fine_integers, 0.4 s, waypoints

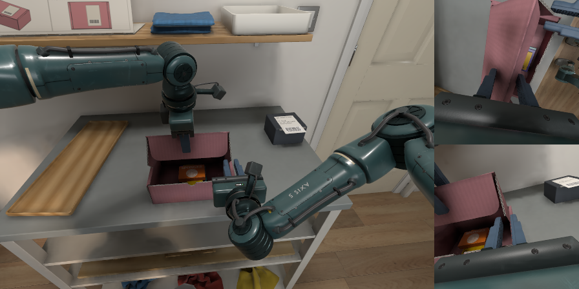R 490 -101 933, 99 -4 -15, -4 -100 0, 16. L 539 9 985, 21 0 -98, -98 2 -21, 39. Base. Head -8 38. Camera 114 -12 1300, 78 -11 -62, -14 -99 0
48999,-10096,93252,23594,-383,20338,1610,53931,892,98463,-20859,21351,-2272,3875,0,0,0,-1386,6635

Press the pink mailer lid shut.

46674,-16836,93754,22298,3096,18830,2610,52576,1107,96374,-19698,20193,-4196,3802,15,0,-1,-1380,6634
